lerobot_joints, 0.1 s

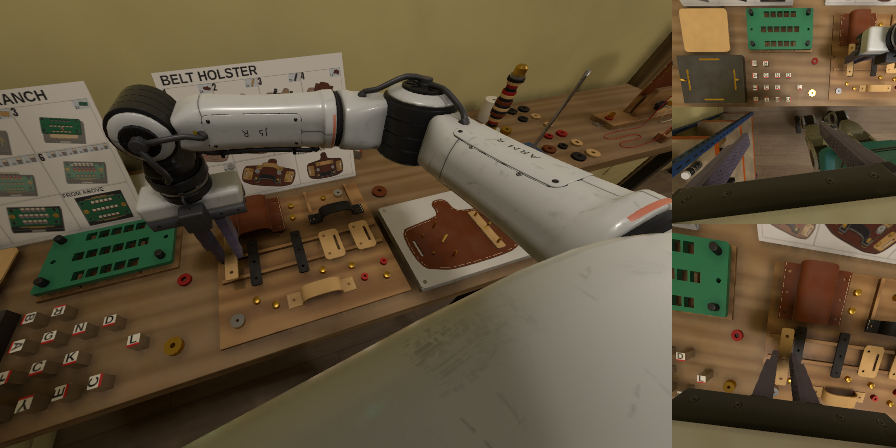R joints 84 4 -83 82 -97 95 85, 449 44 72, 1 0 -100, -14 -99 0, 21. L joints 142 68 -100 118 126 -114 56, 300 310 314, 0 0 -100, 0 -100 0, 128. Torso joints 370. Base. Head -25 52. Camera 138 -32 474, 56 -26 -79, -43 -90 0
{"right_j1.pos": 84.0, "right_j2.pos": 4.2, "right_j3.pos": -83.4, "right_j4.pos": 81.5, "right_j5.pos": -97.2, "right_j6.pos": 94.9, "right_j7.pos": 84.7, "right_grip.pos": 16, "left_j1.pos": 142.3, "left_j2.pos": 68.3, "left_j3.pos": -100.3, "left_j4.pos": 117.5, "left_j5.pos": 126.5, "left_j6.pos": -114.1, "left_j7.pos": 55.6, "left_grip.pos": 100, "t1.pos": 370.2, "forward.pos": 0.0, "left.pos": 0.0, "turn_left.pos": 0.0, "pan.pos": -25.4, "tilt.pos": 51.9}

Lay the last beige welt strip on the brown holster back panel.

{"right_j1.pos": 84.2, "right_j2.pos": 13.3, "right_j3.pos": -82.1, "right_j4.pos": 92.3, "right_j5.pos": -95.4, "right_j6.pos": 96.7, "right_j7.pos": 86.4, "right_grip.pos": 0, "left_j1.pos": 142.3, "left_j2.pos": 68.3, "left_j3.pos": -100.3, "left_j4.pos": 117.5, "left_j5.pos": 126.5, "left_j6.pos": -114.1, "left_j7.pos": 55.6, "left_grip.pos": 100, "t1.pos": 370.1, "forward.pos": -0.3, "left.pos": 0.0, "turn_left.pos": 0.0, "pan.pos": -25.2, "tilt.pos": 51.8}
